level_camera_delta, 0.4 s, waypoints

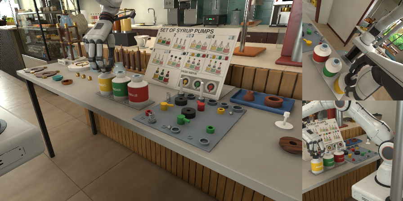R -210 212 860, -1 100 0, -38 0 -93, 53, tips 21 29 176, 34 104 178, 9 104 177, -14 59 87, -31 57 79. Base. Camera 338, -2 41 91, 100 4 0

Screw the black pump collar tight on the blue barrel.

R499499499499402499501t500500500i500500500m500500500r500499505l501499505
